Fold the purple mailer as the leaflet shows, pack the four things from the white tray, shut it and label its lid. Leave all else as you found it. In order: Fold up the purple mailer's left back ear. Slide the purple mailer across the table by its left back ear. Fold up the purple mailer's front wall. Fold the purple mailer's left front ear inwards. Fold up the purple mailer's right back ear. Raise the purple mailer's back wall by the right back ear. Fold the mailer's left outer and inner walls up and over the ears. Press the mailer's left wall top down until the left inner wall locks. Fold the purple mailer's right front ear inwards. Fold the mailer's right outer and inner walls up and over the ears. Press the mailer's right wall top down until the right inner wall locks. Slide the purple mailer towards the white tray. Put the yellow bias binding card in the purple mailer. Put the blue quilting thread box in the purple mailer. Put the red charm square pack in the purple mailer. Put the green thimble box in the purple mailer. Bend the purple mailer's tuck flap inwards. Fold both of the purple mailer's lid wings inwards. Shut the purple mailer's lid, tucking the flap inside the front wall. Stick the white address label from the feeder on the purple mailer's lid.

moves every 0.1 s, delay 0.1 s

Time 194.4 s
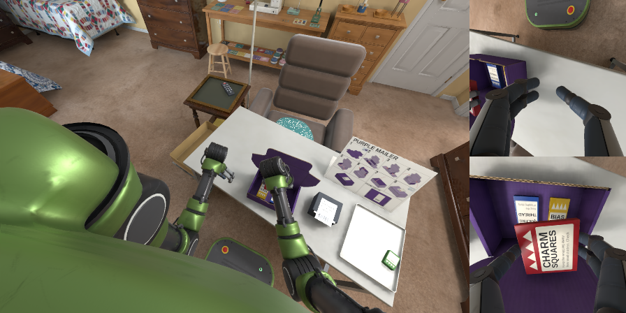C557 R552696337497597523405490530084t500451645i512552647m488552647e552653245 L492700347539591487420541545026t500522646i512479647m488479646e457656266

R503559499480512499500
R501547499486507499500
R501533498
R500517498
R500508498
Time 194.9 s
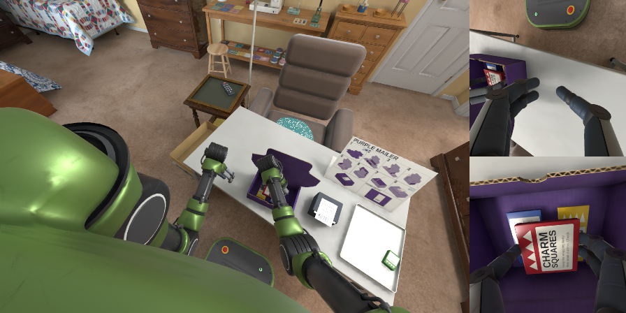C557 R553716336500600500410500544084t500451645i512552647m488552647e551648259 L491700346539591486420541545026t500522646i512479647m488479646e457656265

hold
hold
hold
Rt500511500i500491500m500491500
Rt500504500i500497500m500497500
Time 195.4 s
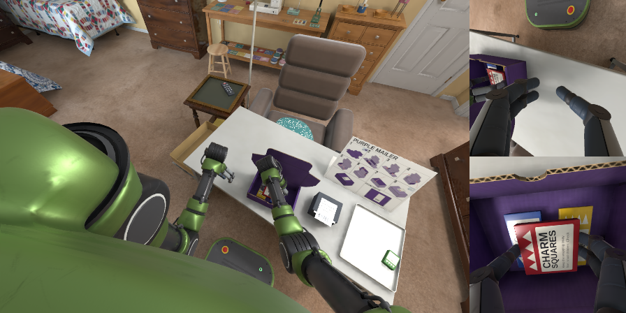C557 R553718336500600500410500544084t500451645i512552647m488552646e551648260 L492700347539591487420541545026t500522646i512479647m488479646e457656266

Rt500499500i500501500m500501500
Rt500498500i500502500m500502500
Rt500497500i500503500m500503500
Rt500496500i500504500m500504500
Rt500492500i500505500m500505500
